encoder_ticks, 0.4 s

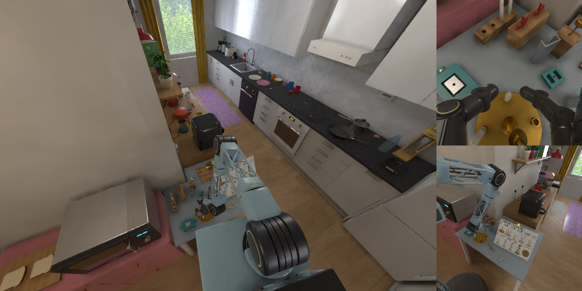R joints 0 96 11 113 -23 -59 51, 496 226 110, 45 48 -75, 77 -64 6, 34, tips 0 -29 176, 30 120 161, 0 27 178, -30 125 157. Torso joints 987. Base. Camera 17 183 1338, 66 -17 -73, -25 -97 0
2052,3136,2178,3335,1791,1380,2632,34,0,-29,176,30,120,161,0,27,178,-30,125,157,987,0,0,2048

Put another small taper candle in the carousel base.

1985,3093,2268,3328,2048,1402,2635,34,0,-30,176,30,125,157,0,27,178,-30,124,157,986,0,0,2048
